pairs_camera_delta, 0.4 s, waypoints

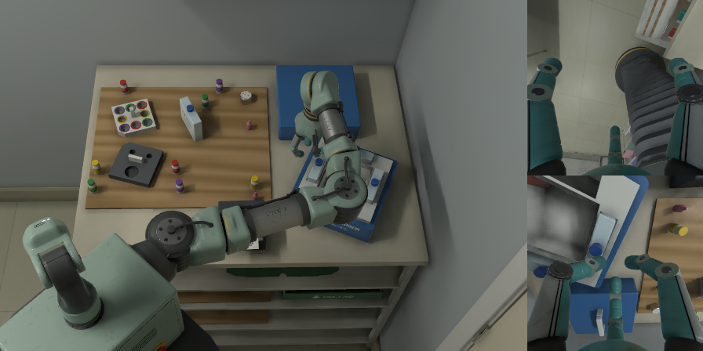R 118 -69 1688, -5 55 83, -87 -43 24, 29, tips 0 -23 146, 20 12 146, -18 11 145. L -670 126 1405, -4 54 84, 67 -61 42, 142, tips 0 82 147, 71 -41 147, -71 -41 147. Base. Camera 2362, 4 -54 -84

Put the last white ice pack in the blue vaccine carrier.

R: position x=-154 y=-68 z=+38 rotation rx=+0.8 ry=-0.7 rz=-1.9 grip=+3 thumb thumb_x=+0 thumb_y=-1 thumb_z=+1 index index_x=+0 index_y=+0 index_z=+0 middle middle_x=-2 middle_y=+0 middle_z=+1 | L: position x=+0 y=-1 z=+1
